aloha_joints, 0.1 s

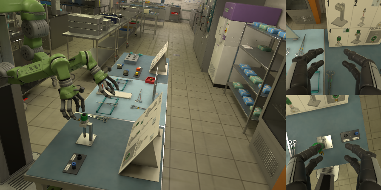R joints -20 1 82 31 38 -121 140, 594 -28 206, 28 5 -96, 17 -99 0, 60, tips 18 -38 147, 18 38 147, -18 38 147, -18 -38 147. L joints 2 -19 70 72 20 -96 130, 625 251 222, 67 17 -72, 25 -97 0, 52, tips 18 34 147, 18 -34 147, -18 -34 147, -18 33 146. Torso joints 782. Base. Camera 1243 -694 792, -36 81 -45, 89 45 10
[0.027, -0.329, 1.217, 1.252, 0.345, -1.667, 2.268, 0.41, 0.018, 0.034, 0.147, 0.018, -0.034, 0.147, -0.018, -0.034, 0.147, -0.018, 0.033, 0.146, -0.344, 0.022, 1.430, 0.541, 0.667, -2.106, 2.450, 0.48, 0.018, -0.038, 0.147, 0.018, 0.038, 0.147, -0.018, 0.038, 0.147, -0.018, -0.038, 0.147, 0.782, 0.000, 0.000, 0.000]

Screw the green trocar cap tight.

[0.026, -0.327, 1.215, 1.250, 0.343, -1.665, 2.269, 0.41, 0.018, 0.034, 0.147, 0.018, -0.034, 0.147, -0.018, -0.033, 0.147, -0.018, 0.034, 0.146, -0.306, -0.209, 1.500, 0.756, 0.562, -1.974, 2.383, 0.47, 0.018, -0.039, 0.147, 0.018, 0.039, 0.147, -0.018, 0.038, 0.147, -0.018, -0.038, 0.147, 0.782, 0.000, 0.000, 0.000]
